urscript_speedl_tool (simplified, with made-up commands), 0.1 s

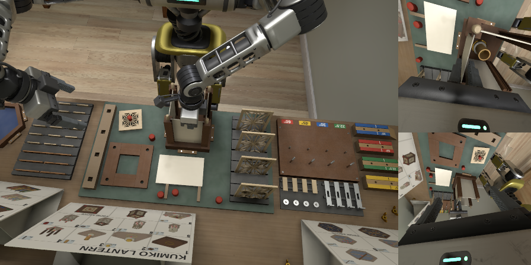R -300 586 366, 45 87 22, -43 0 90, 110. L -6 733 405, 0 100 0, 9 0 100, 16. Base. Camera 1746, 2 89 45, 100 -3 0

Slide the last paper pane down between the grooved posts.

right: speedl(in_tool([-0.046, -0.095, 0.115, 0.16, 0.44, 0.41]), a=5)
right: rq_move(0)
left: speedl(in_tool([0.001, 0.001, -0.149, 0.00, 0.00, 0.00]), a=5)
left: rq_move(218)
set_base([0.000, 0.000, 0.00])
